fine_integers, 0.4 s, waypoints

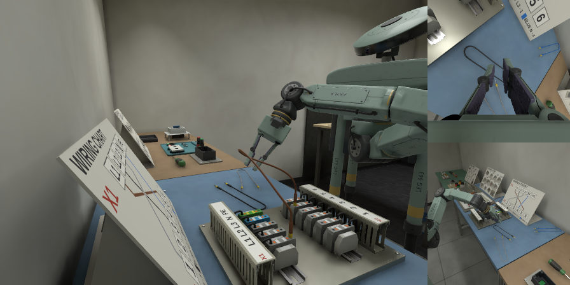R 645 -214 113, 54 -23 -81, 35 -81 47, 16. Base. Camera 1168 170 307, -67 -72 -19, -73 69 -2
64540,-21437,11347,25841,6714,6875,1639,0,0,0

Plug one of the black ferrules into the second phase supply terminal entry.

63423,-29040,8780,25424,12619,3483,1640,-2,0,0
